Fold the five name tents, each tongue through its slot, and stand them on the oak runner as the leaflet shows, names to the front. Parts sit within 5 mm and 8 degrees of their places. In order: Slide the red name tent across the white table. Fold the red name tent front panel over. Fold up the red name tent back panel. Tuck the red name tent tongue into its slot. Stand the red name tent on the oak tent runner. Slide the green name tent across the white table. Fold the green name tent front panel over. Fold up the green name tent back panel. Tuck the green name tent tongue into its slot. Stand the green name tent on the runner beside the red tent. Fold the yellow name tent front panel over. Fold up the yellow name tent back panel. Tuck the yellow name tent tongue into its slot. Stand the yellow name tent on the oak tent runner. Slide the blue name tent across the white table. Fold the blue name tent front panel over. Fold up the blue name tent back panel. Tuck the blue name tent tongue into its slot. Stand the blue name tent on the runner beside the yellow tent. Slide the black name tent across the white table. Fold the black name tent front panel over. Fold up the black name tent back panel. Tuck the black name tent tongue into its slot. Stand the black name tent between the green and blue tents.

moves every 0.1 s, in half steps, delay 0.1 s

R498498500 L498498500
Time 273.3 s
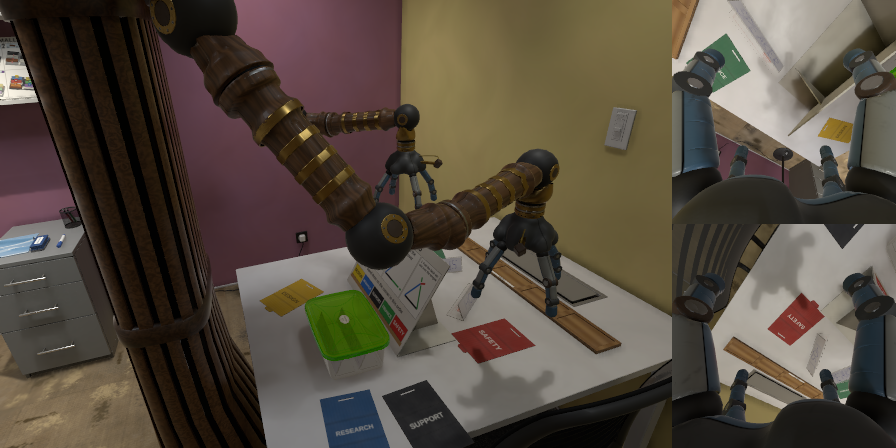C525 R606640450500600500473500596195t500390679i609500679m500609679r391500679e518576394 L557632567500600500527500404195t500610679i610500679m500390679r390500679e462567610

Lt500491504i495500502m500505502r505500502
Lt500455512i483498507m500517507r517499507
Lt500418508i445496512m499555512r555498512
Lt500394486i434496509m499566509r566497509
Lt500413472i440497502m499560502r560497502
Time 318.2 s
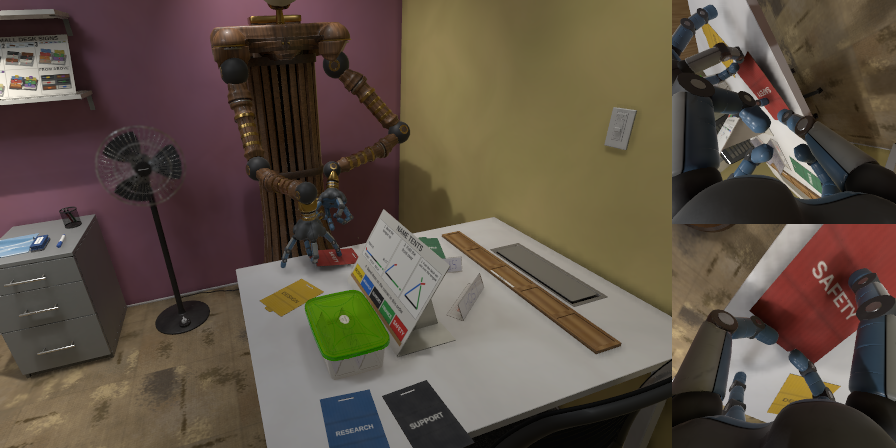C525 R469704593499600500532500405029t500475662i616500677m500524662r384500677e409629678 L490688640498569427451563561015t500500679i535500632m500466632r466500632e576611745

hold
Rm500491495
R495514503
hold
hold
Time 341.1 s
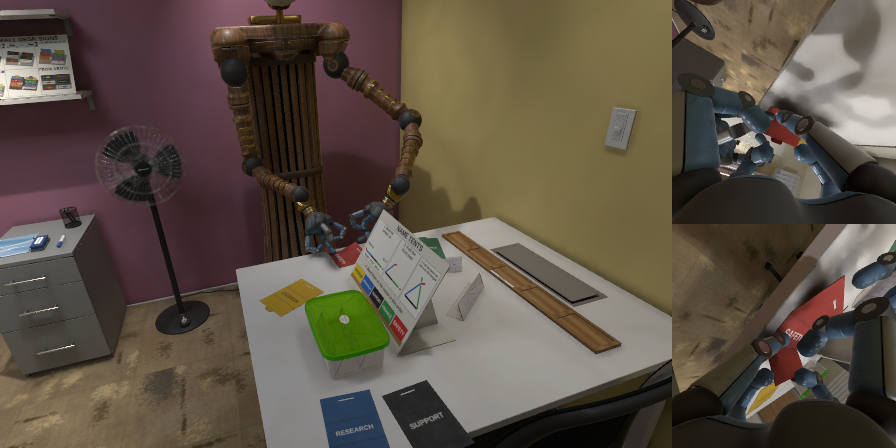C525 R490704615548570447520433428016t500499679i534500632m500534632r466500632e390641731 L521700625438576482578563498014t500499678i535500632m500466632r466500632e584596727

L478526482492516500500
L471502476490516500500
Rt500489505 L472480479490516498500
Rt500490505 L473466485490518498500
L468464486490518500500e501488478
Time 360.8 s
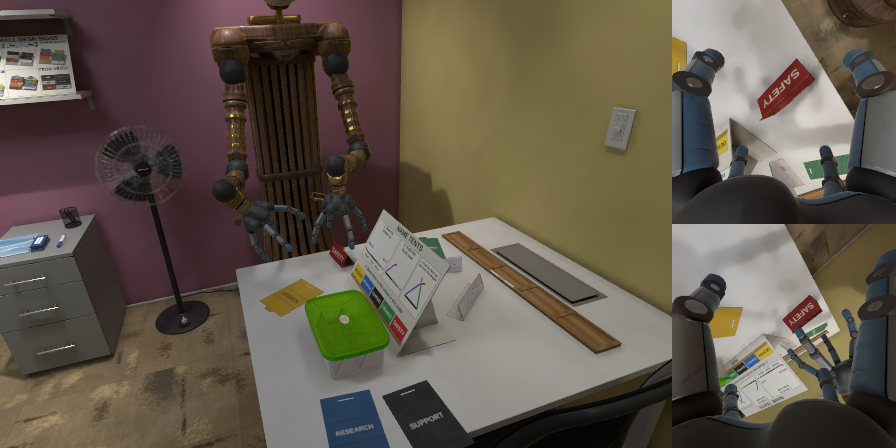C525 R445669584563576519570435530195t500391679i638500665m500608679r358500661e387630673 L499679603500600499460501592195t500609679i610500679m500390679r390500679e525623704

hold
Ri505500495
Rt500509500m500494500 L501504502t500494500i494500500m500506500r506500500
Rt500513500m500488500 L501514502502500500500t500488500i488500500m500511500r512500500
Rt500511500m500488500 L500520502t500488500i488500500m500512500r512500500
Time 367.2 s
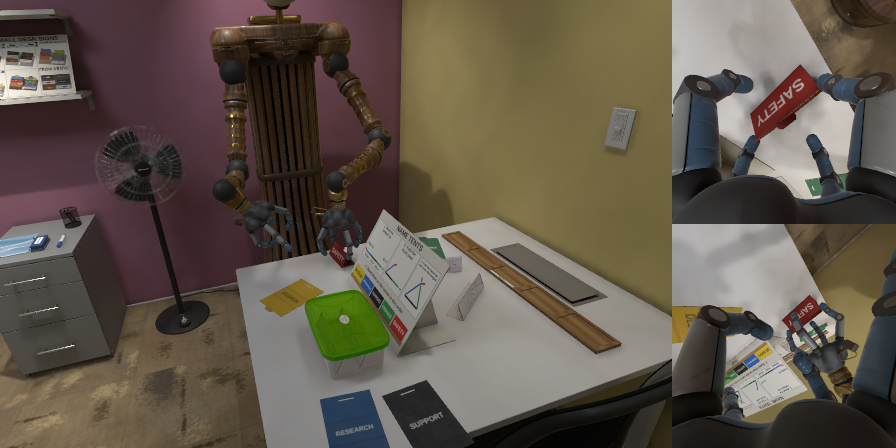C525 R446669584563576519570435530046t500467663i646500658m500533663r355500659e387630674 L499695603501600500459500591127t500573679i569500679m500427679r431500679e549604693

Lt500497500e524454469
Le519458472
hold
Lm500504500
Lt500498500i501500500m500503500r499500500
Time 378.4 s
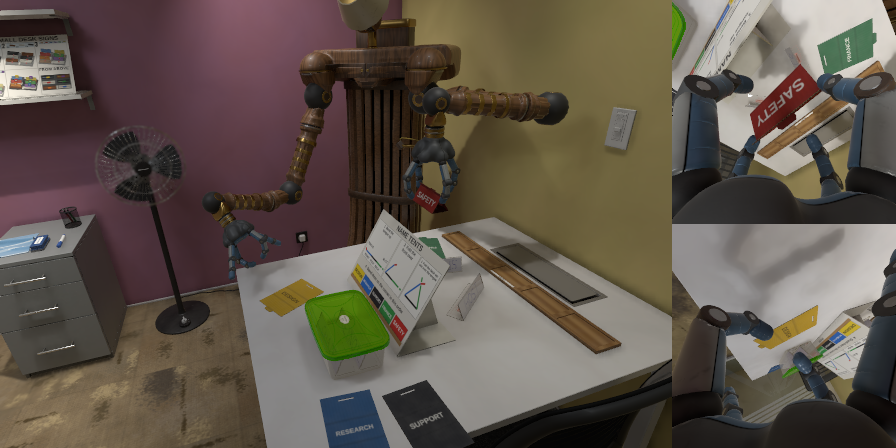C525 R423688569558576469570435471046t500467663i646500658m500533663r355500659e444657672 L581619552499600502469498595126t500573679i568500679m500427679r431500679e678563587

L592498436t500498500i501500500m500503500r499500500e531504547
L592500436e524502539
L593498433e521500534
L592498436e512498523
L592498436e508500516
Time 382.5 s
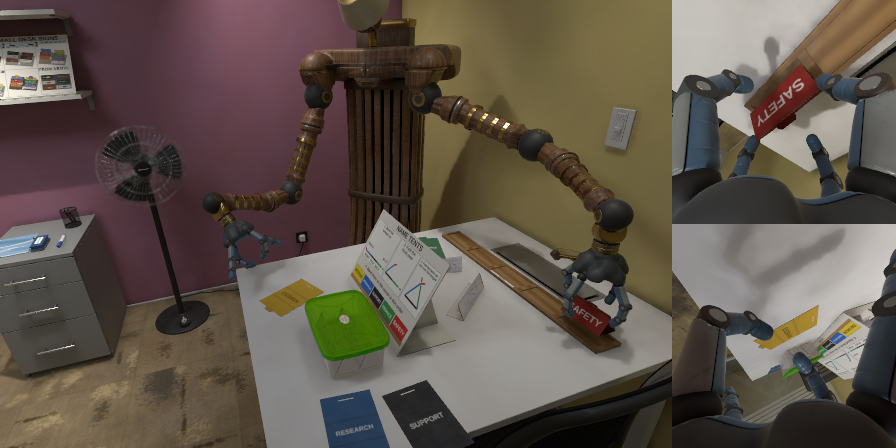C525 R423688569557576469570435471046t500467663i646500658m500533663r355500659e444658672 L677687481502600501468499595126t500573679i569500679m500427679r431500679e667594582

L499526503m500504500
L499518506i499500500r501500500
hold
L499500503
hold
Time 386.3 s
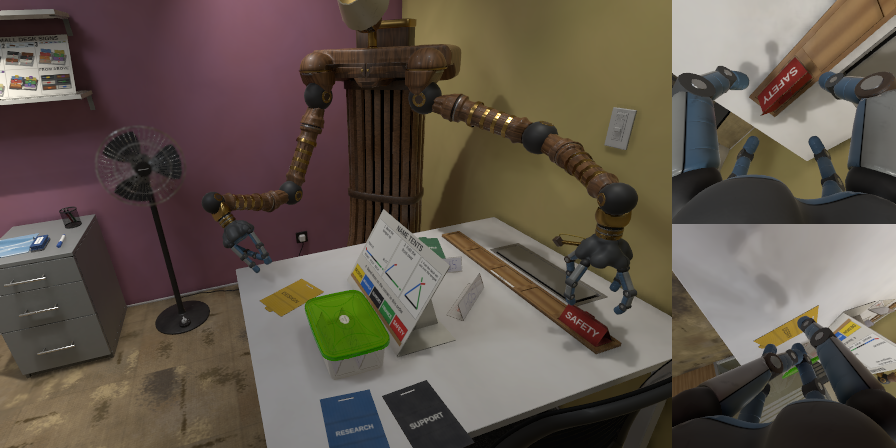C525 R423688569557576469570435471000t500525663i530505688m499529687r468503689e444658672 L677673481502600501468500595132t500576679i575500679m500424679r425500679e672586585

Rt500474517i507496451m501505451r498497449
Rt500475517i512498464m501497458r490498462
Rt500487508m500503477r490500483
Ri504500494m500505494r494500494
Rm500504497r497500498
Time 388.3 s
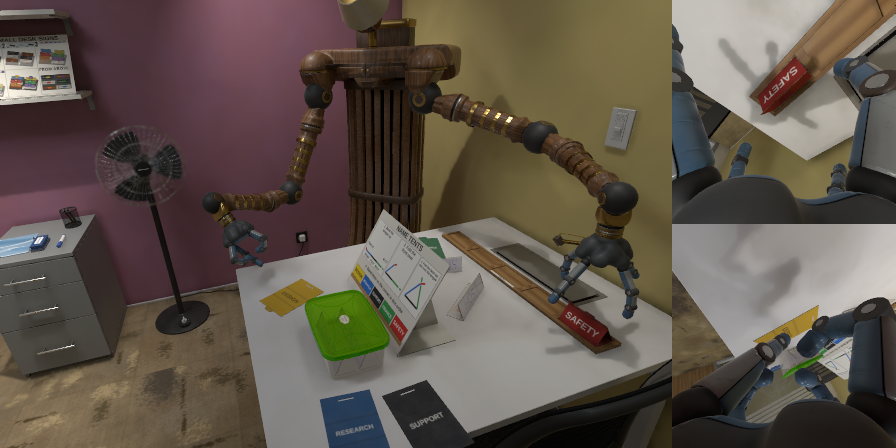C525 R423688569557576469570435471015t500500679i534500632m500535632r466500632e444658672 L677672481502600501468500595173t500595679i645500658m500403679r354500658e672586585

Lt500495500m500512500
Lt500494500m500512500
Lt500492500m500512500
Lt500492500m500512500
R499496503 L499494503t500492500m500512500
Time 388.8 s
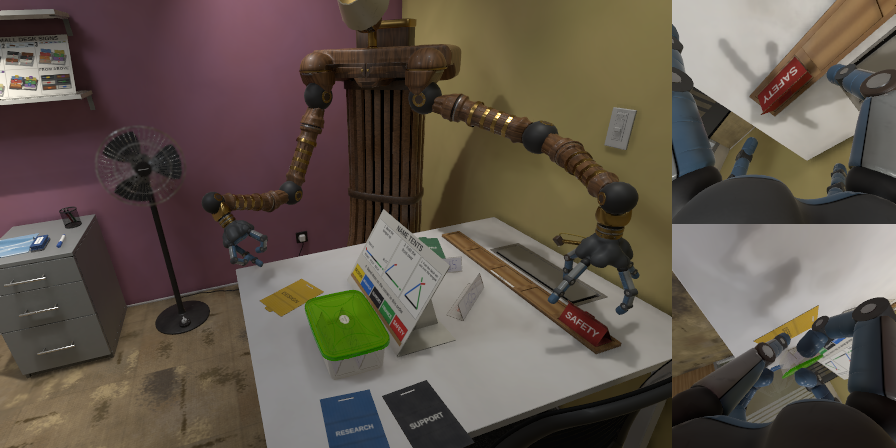C525 R423688569557576469570435471015t500500679i534500632m500535632r466500632e444658672 L677672481502600501468500595141t500584679i645500658m500424679r354500658e672586585

R499488503e498488497 L499486503t500492500m500512500e493490493
R499476503e498472497 L499472503t500492500m500512500e493476493
R499462503e498460497 L499458503t500492500m500512500e493464493
R499452503e497456495 L498450504t500491500m500512500e495458491
R499446503e497456495 L498444504t500488500m500512500e496456493
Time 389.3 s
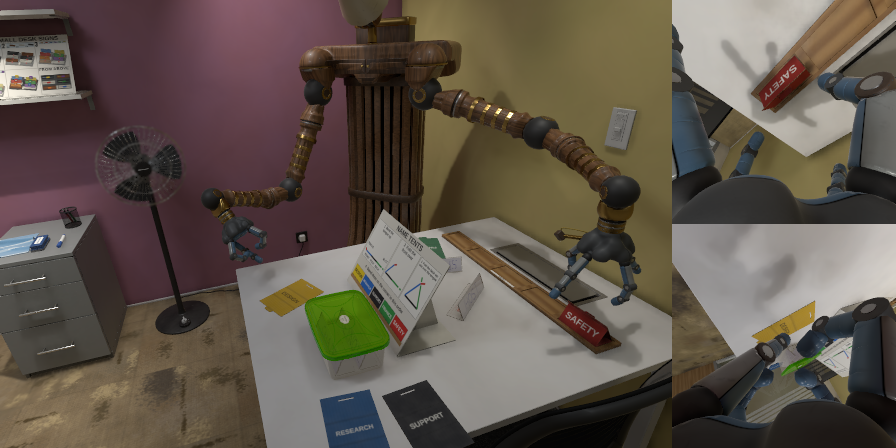C525 R423681569557576469570435471015t500500679i534500632m500535632r466500632e444650672 L677665481502600501468500595110t500571679i645500658m500442679r354500658e672578585

R499452503e497456495 L499450503t500488500m500512498e495458491
R498460501e498456497 L499458503t500488500m500512493e492460491
R498460501e498456497 L498458504t500488500m500511490e492460491
R499456503e498456497 L498456504t500488499m500511487e493460493
R499456503e498456497 L499456503t500488494m500504493e493460493
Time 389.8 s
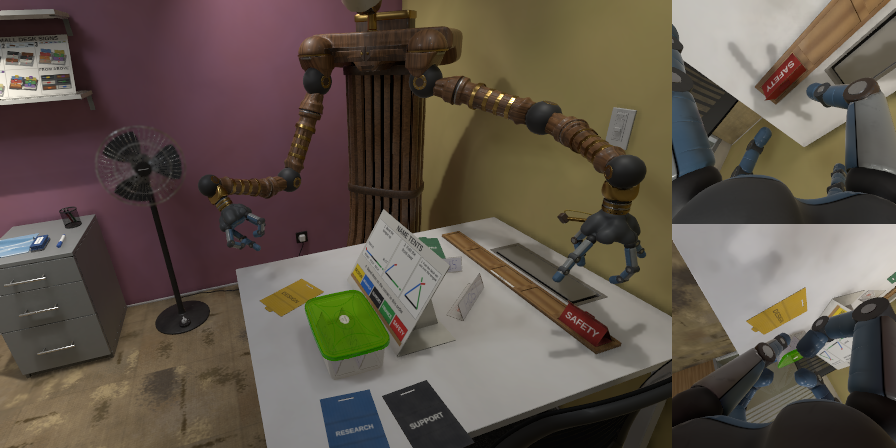C525 R423668569557576469570435471015t500500679i534500632m500535632r466500632e444638672 L677653481502600501468500595070t500552679i645500658m500462670r354500658e673566585

R499456503e498456497 L499454503t500488490m500504495e492458491
R499458503e500456496 L499456503t500490488e492458491
R499466503e501458497 L499464503t500492493e492462491
R499480503e499468498 L498478504t500498501i496500504m500504497r504500504e490474492
L498490504t500502502i501500500m500501500r500500499
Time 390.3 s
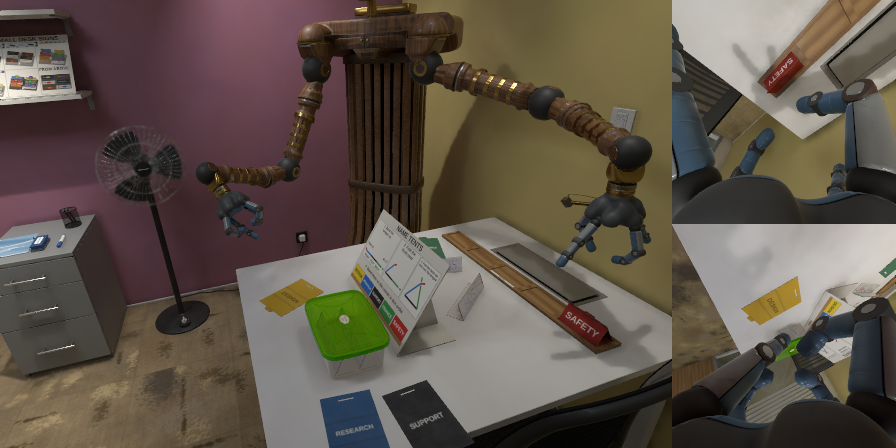C525 R423658569557576469570435471015t500500679i534500632m500535632r466500632e444628672 L677642481502600501468500595048t500534666i645500658m500467663r354500658e672556585

Lt500498496m500499501r499500499
Lt500499498i501500499m500501500r499500499
Lt500500499i501500499m500499500r498500499
Lt500499499i502500498
Le492506491
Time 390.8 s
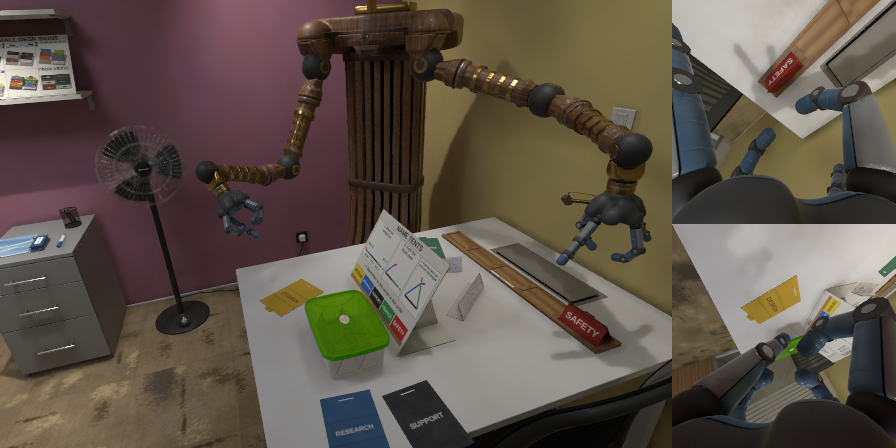C525 R423658569557576469570435471015t500500679i534500632m500535632r466500632e444628672 L677642481502600501468500595047t500534665i644500659m500468663r354500657e672556585

Lt500499498e486526492
Le482542497
Lt500500499e478548495
L498498501e476544491
Le473540491
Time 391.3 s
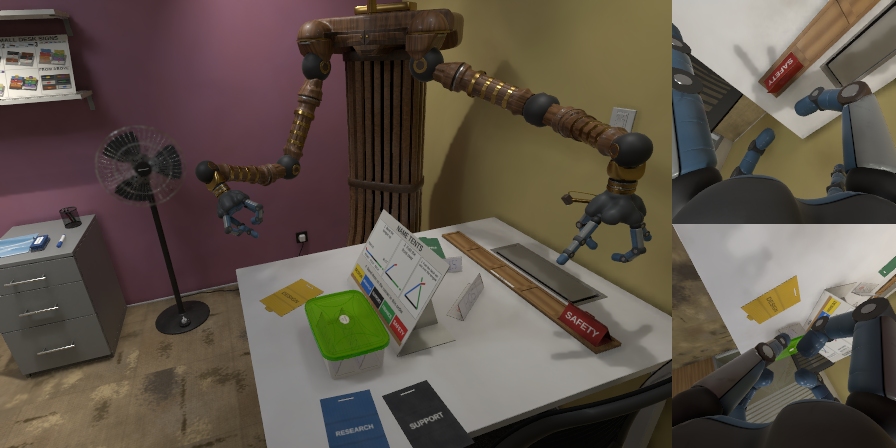C525 R423658569557576469570435471015t500500679i534500632m500535632r466500632e444628672 L677642481501600501468500595046t500533663i644500659m500467663r354500657e669566585

Le473538491
Le473536491
Le469536488
Le468532487
Le468530487
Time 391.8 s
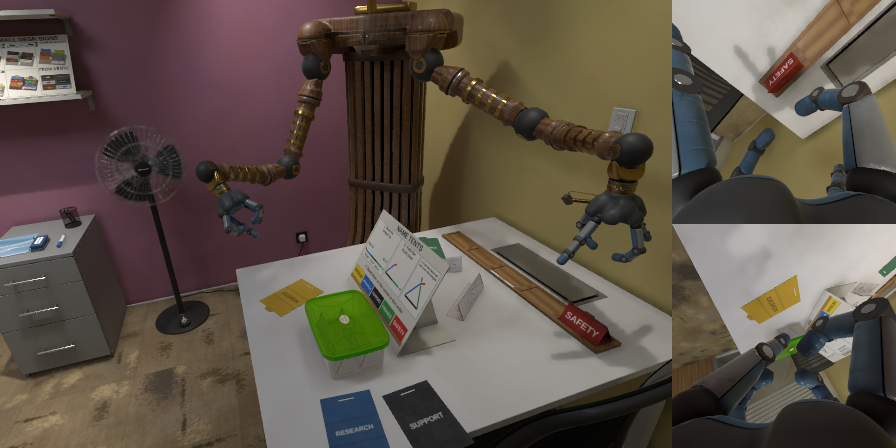C525 R423658569557576469570435471015t500500679i534500632m500535632r466500632e444627672 L677642481501600501468500595046t500533663i644500659m500467663r354500657e662576585

Le467528485
Le467526485
Le466524483
Le466522483
Le463520483
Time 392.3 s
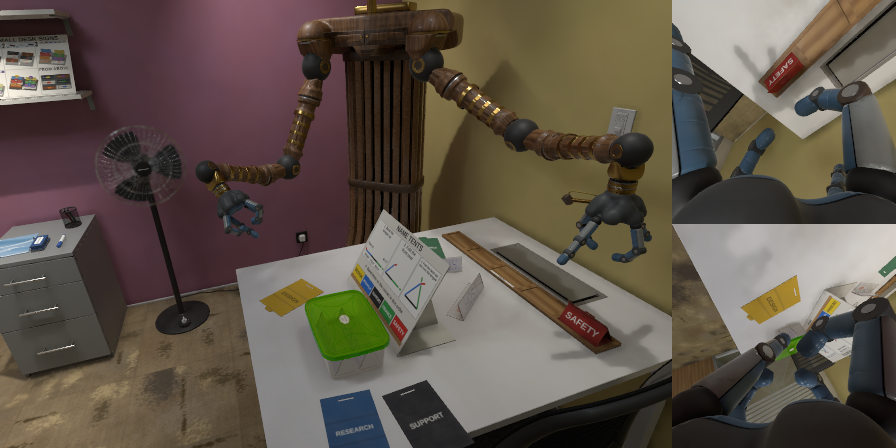C525 R423658569557576469570435471015t500500679i534500632m500535632r466500632e444628672 L677642481501600501468500595046t500533663i644500659m500467663r354500657e654585582

Le463518483
Le465516482
Le465514482
Le464510480
Le464508480
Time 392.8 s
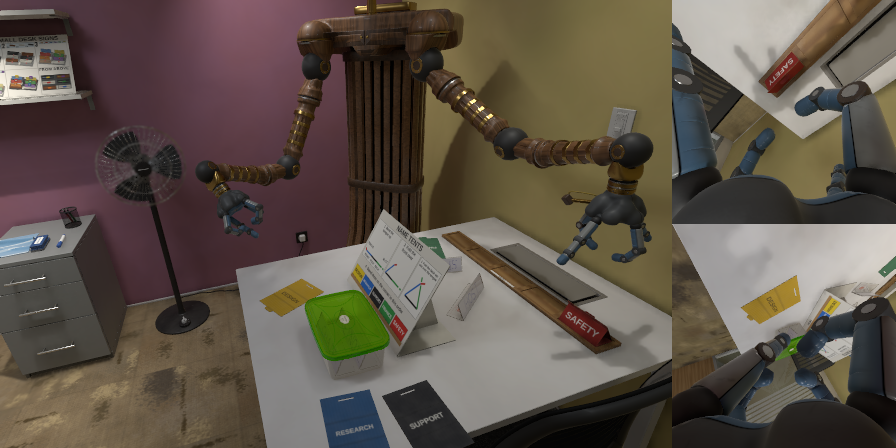C525 R423658569557576469570435471015t500500679i534500632m500535632r466500632e444628672 L677642481501600501468500595046t500533663i644500659m500467663r354500657e645590579

Le464508480
L499496503e466506479
Le466504479
Le466502479
Le469500479
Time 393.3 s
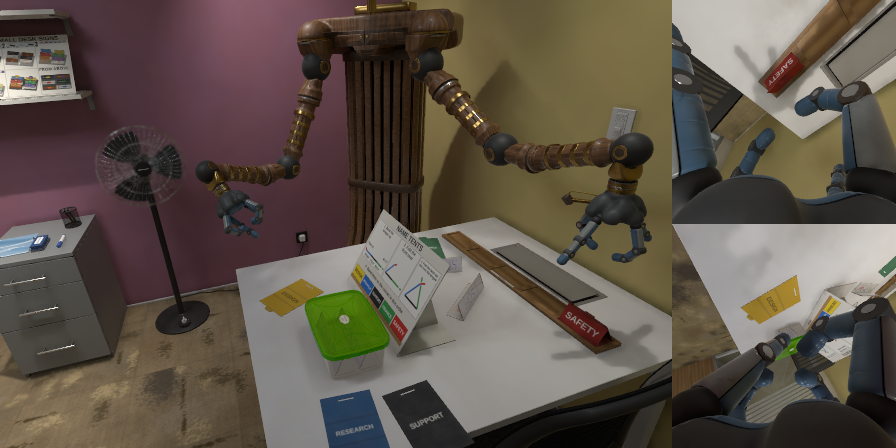C525 R423658569557576469570435471015t500500679i534500632m500535632r466500632e444628672 L677642481501600501468500595046t500533663i644500659m500467663r354500657e636593575

hold
hold
hold
L465518527498492501500
L427540550498486504500
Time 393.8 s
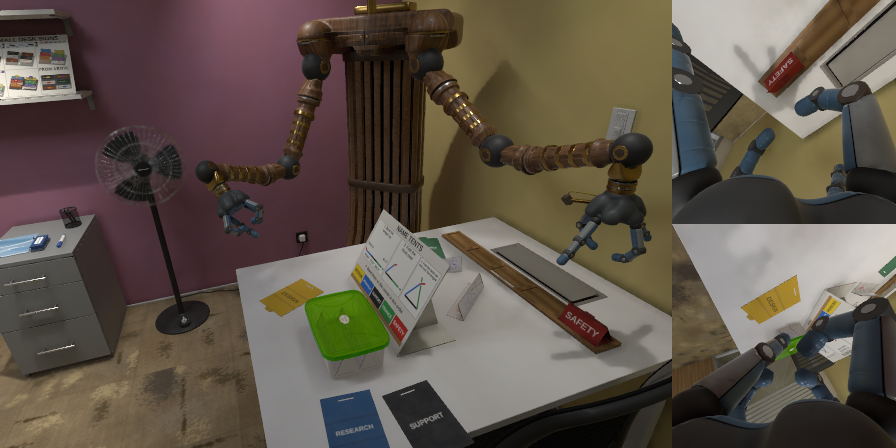C525 R423658569557576469570435471015t500500679i534500632m500535632r466500632e444628672 L674643483501600500466500594046t500533663i644500659m500467663r354500657e632597576

L412548559498486504500
L414540555496486505500
L414542555497484507500
R501498502 L415544557498484508500
L414544555498486508500
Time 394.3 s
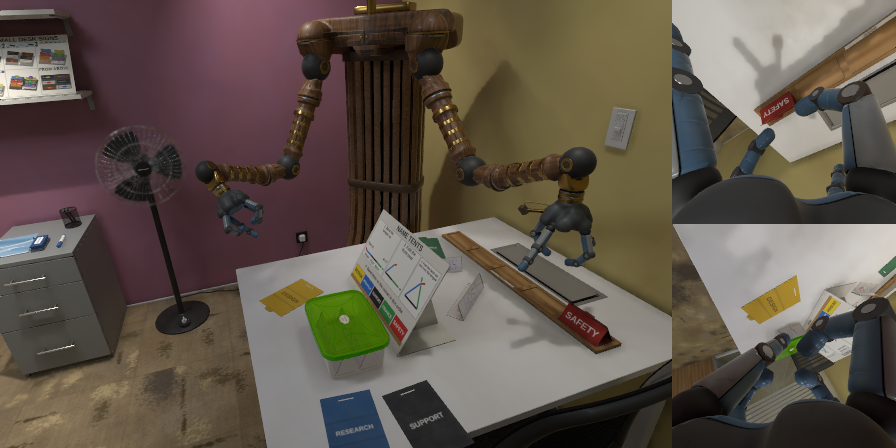C525 R423658569557576469570435471015t500500679i534500632m500535632r466500632e444628672 L650656498497600496452502588046t500533663i644500659m500467663r354500657e616618593

L414542555499486506500
L414540555499484506500
L414540555498484508500
L415542557498486508500
L415542557497486507500
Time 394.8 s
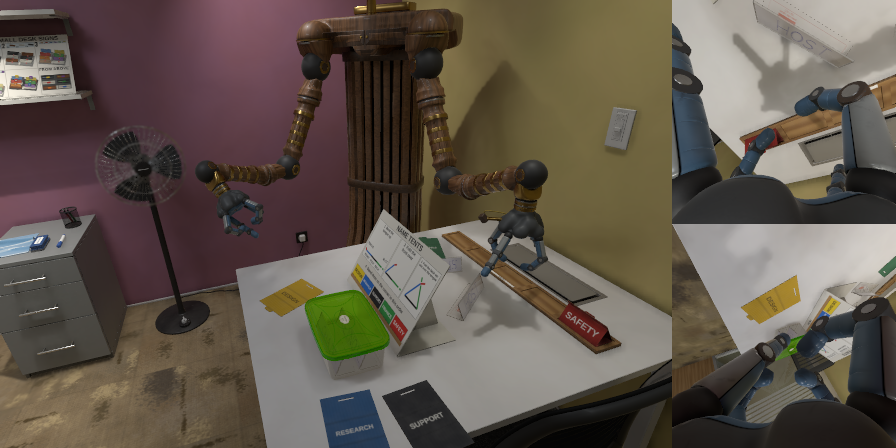C525 R423658569557576469570435471015t500500679i534500632m500535632r466500632e444628672 L627668514492599493440501580046t500533663i644500659m500467663r354500657e602632613

L416542554497486507500
L423538550497488507500
L452522532499492506500
hold
L501500502
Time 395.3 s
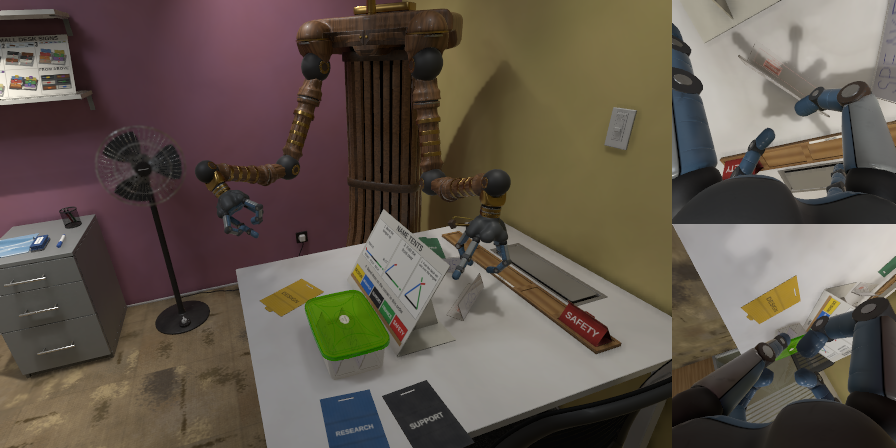C525 R423658569557576469570435471015t500500679i534500632m500535632r466500632e444628672 L611676524489599490432500574046t500533663i644500659m500467663r354500657e595637628

hold
hold
hold
L502496503
hold
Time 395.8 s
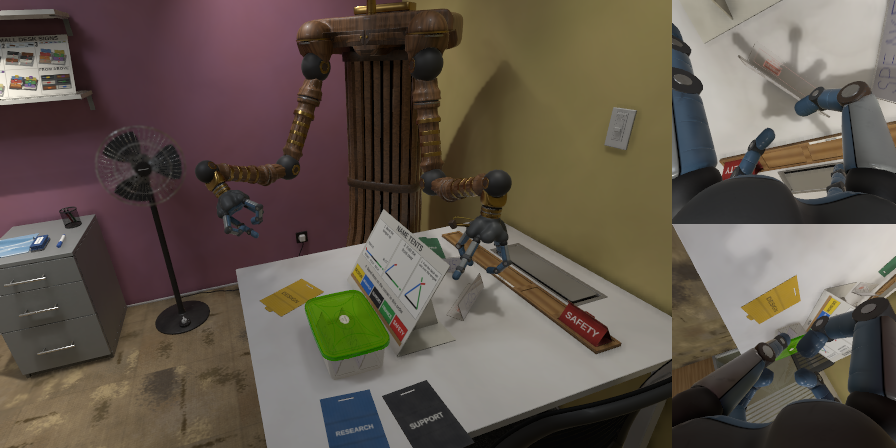C525 R423658569557576469570435471015t500500679i534500632m500535632r466500632e444628672 L612676524489599490433500574046t500533663i644500659m500467663r354500657e595637627

L501498502
hold
hold
B499497504
B495488514
B490475528
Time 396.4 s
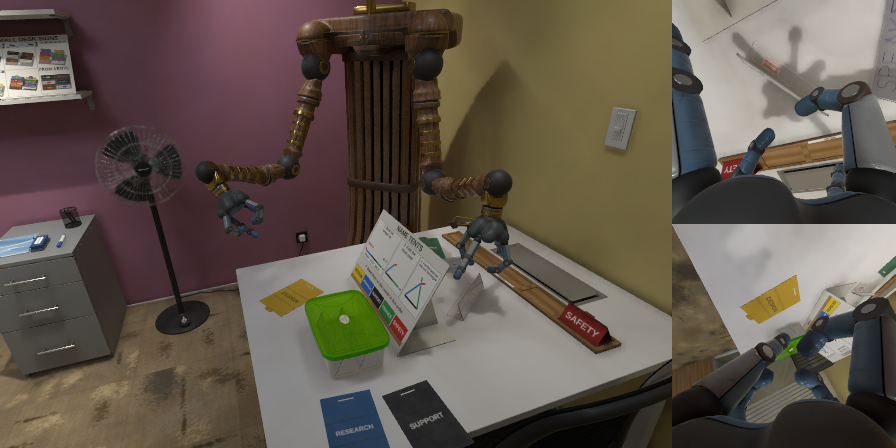C525 R424658568558576470571435472015t500500679i534500632m500535632r466500632e443628672 L614676526489599490431499573046t500533663i644500659m500467663r354500657e595637630

B486463541
B483454551
B480447558
B479444563
B480445563
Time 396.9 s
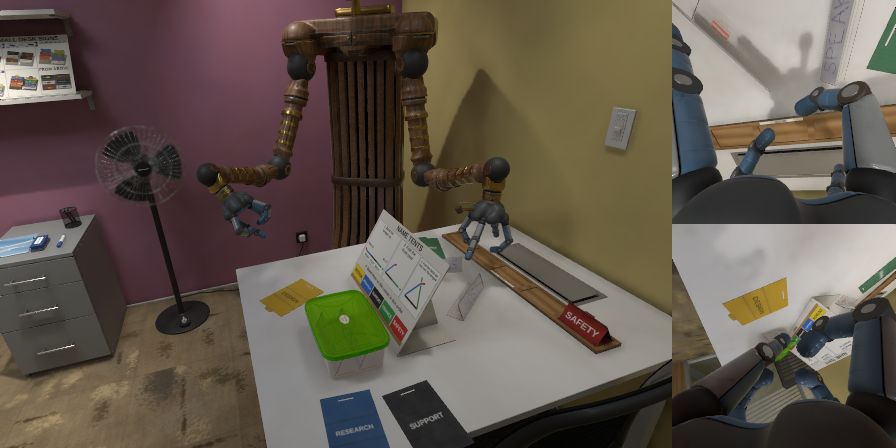C525 R432658567563575482575435487015t500500679i534500632m500535632r466500632e431628672 L627676564491599488418500557046t500533663i644500659m500467663r354500657e588637661

B482448558
B484455551
B487465541
B491477527
B495489513
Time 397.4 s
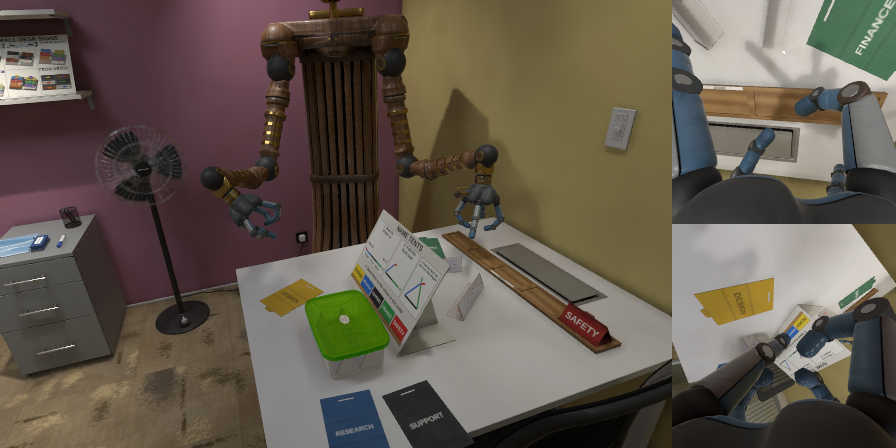C525 R440658566565575493576435501015t500500679i534500632m500535632r466500632e420627669 L632675597494599486409500542046t500533663i644500659m500467663r354500657e577637686

B495494508
B489489517
B479479531
B470469542
B464462551
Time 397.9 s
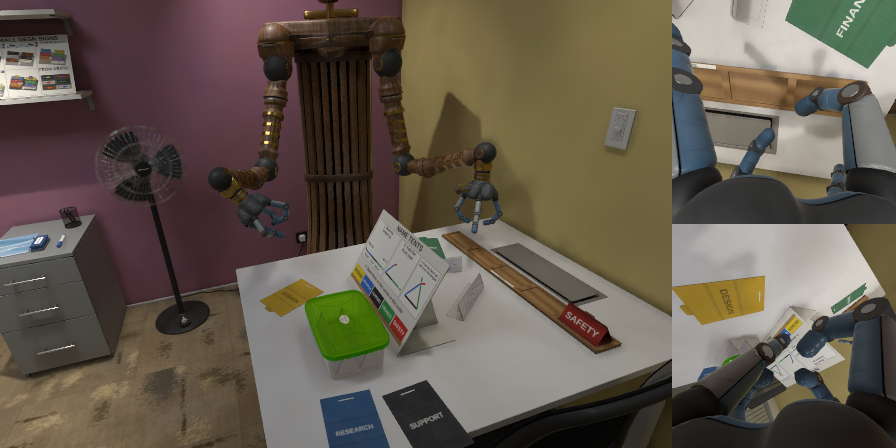C525 R449658570565576500576435508015t500500679i534500632m500535632r466500632e418628671 L636677618494599486406499534046t500533663i644500659m500467663r354500657e572637703

B460457558
B459456561
B461457560
B464461555
B469467547
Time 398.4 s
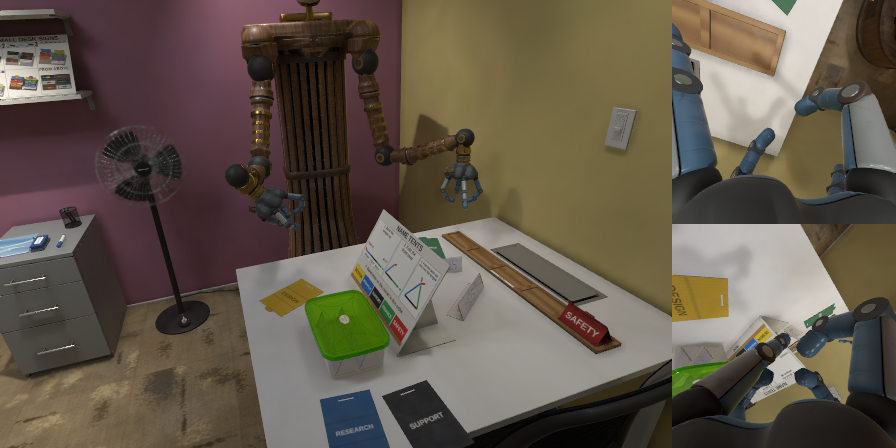C525 R462658584564576514572435524015t500500679i534500632m500535632r466500632e410627676 L634676674498599485401500512046t500533663i644500659m500467663r354500657e554637741

B476474536
B485483523
B494494510
hold
hold
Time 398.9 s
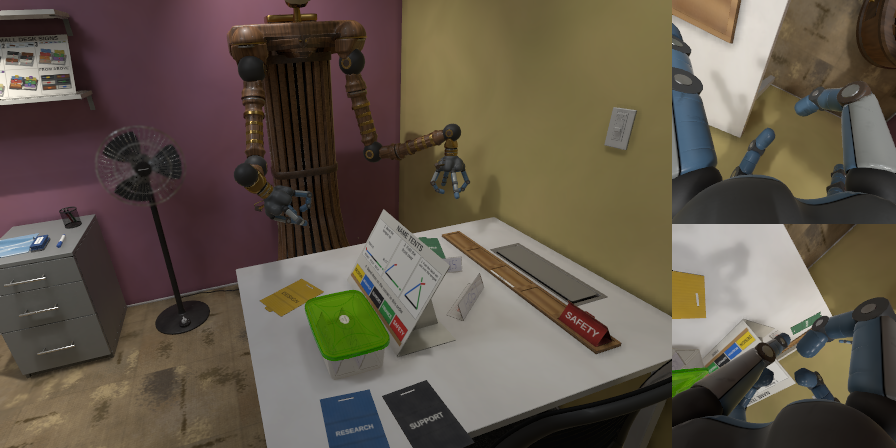C525 R466658589563575519570435530015t500500679i534500632m500535632r466500632e408627676 L631676691499599485400500504046t500533663i644500659m500467663r354500657e546637753

hold
hold
hold
hold
hold
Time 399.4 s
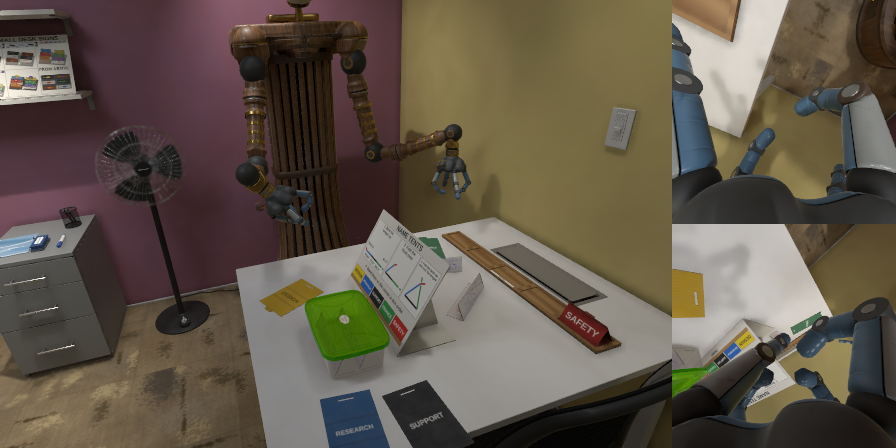C525 R466658589563576519570435530015t500500679i534500632m500535632r466500632e408628677 L631676692499599485400500504046t500533663i644500659m500467663r354500657e546637753

hold
hold
L468498470
L437498437
L427498420
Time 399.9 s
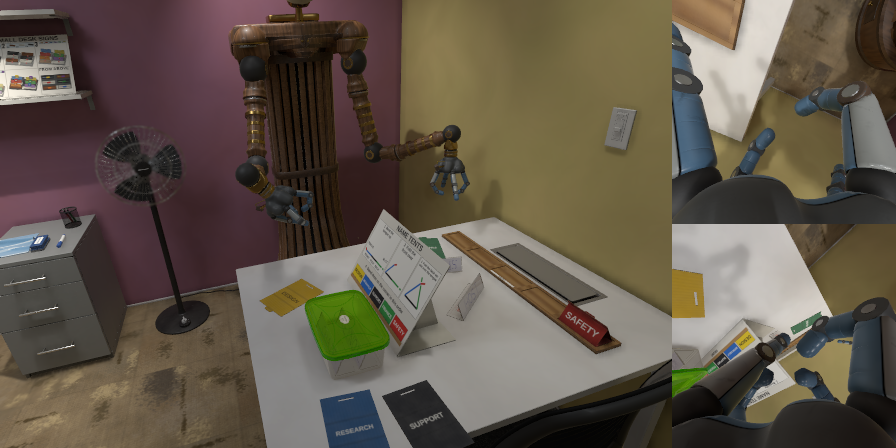C525 R467658589563576519570435530015t500500679i534500632m500535632r466500632e408628677 L625676685499599485400500504046t500533663i644500659m500467663r354500657e544637752

L430498417
L432500416
L434500416
L433498418
L433498418
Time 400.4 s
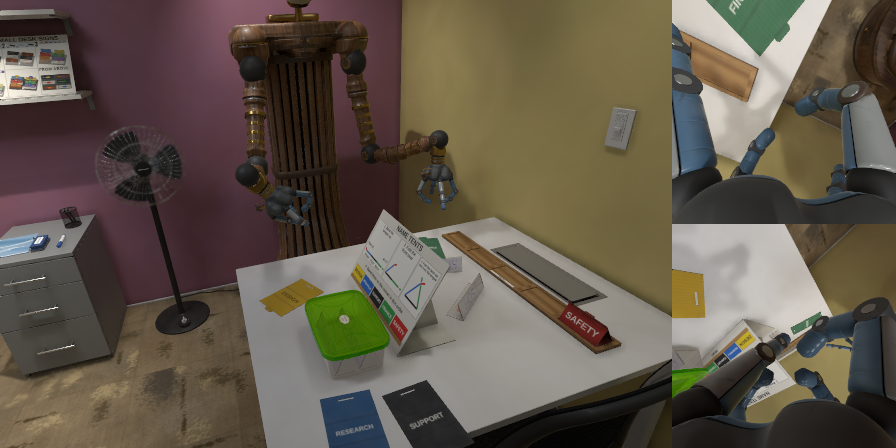C525 R466658589563576519570435530015t500500679i534500632m500535632r466500632e408628677 L606676662499599486400500504046t500533663i644500659m500467663r354500657e541637748

L434502416
L437512421
L451538441
L470560464
L485546486
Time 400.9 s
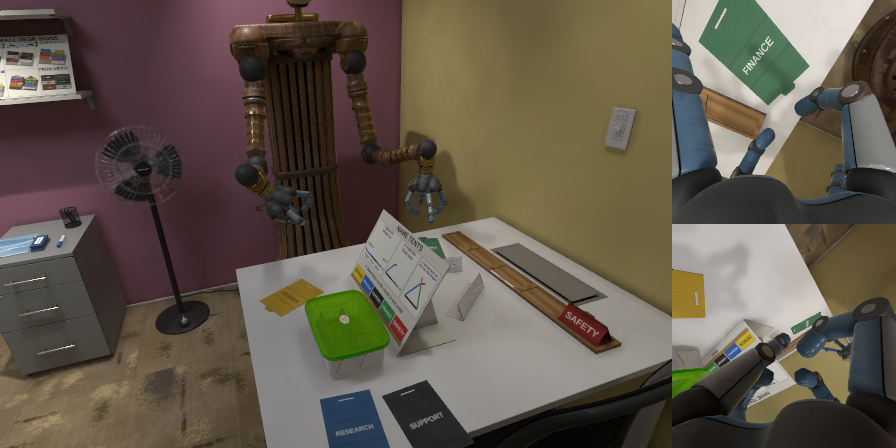C525 R466658589563576519570435530015t500500679i534500632m500535632r466500632e408628677 L591684643499599486400500504046t500533663i644500659m500467663r354500657e541636742

hold
hold
hold
hold
hold
hold
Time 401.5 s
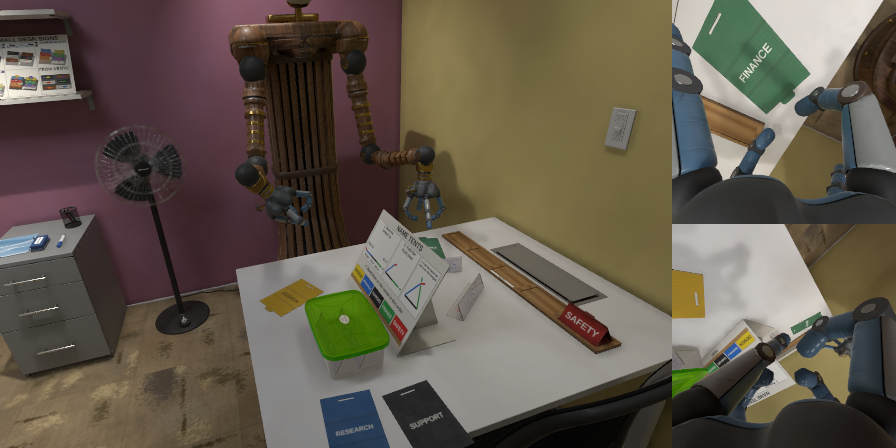C525 R466658589563576519570435530015t500500679i534500632m500535632r466500632e408628677 L590686643499599485400500504046t500533663i644500659m500467663r354500657e540636743

L502500500
hold
hold
hold
L497542503
L497584503
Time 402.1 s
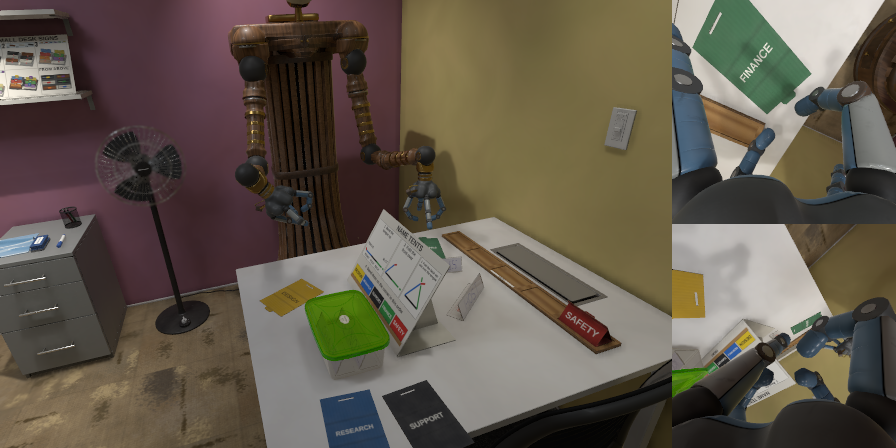C525 R466658589563576519570435530015t500500679i534500632m500535632r466500632e408628677 L591690643499599485400500504046t500533663i644500659m500467663r354500657e540636743

L497592503
L498580501
L497558503
L497534503
L497516503
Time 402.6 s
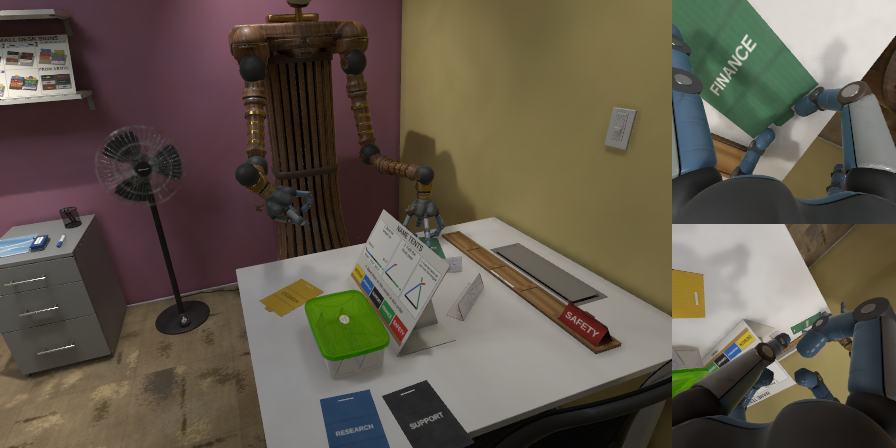C525 R466658589563576519570435530015t500500679i534500632m500535632r466500632e408628677 L590708642499599485400500504045t500532661i644500659m500468661r354500657e539637744

Lt500500501i501500499m500501500r501500501
L497512503500500500500t500499500i499500501m500504499r504500503
L497512503t500497500i494500505m500505498r508500507
Li491500507m500505499r508500506
Lt500497500i491500507m500505499r508500506
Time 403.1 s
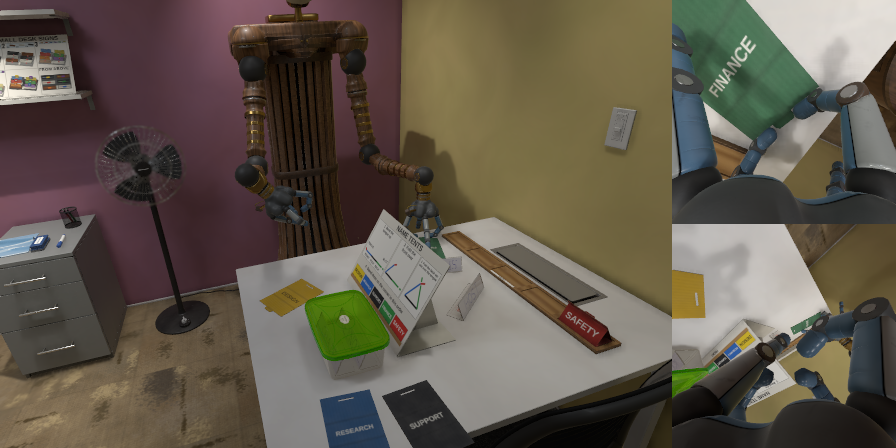C525 R466658589563575519570435530015t500500679i534500632m500535632r466500632e408628677 L590709642499599485400500504036t500529659i638500664m500473659r361500663e539637744

Lt500498500i492500506m500505499r508500506
Lt500498501i492500505r508500505
Lt500498501i495500503m500503500r508500505
Li497500502r508500505
Lt500497501i495500503r508500505
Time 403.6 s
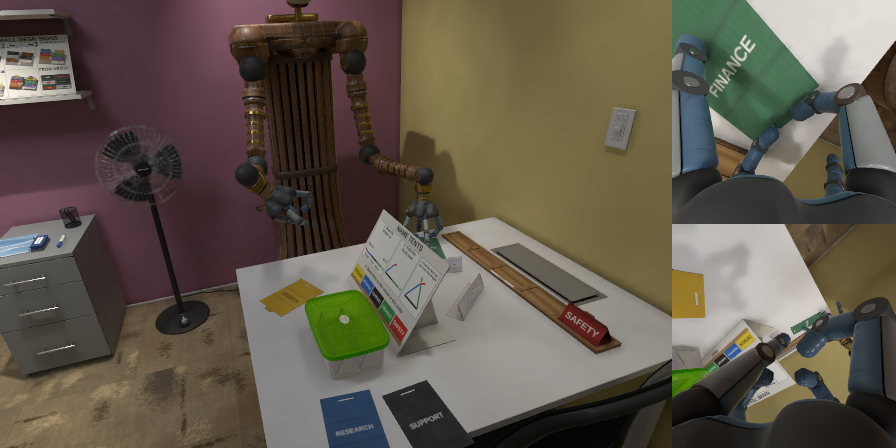C525 R466658589563576519570435530015t500500679i534500632m500535632r466500632e408628677 L590709642499599485400500504031t500527659i628500671m500477658r373500671e539637744

Lm499504499r508500504
Li497500501
Lt500497500i498500501r504500502
L501508504i497500501m500505498r504500502
L501500504504500499500t500496500i496500502
L500488502509500498500
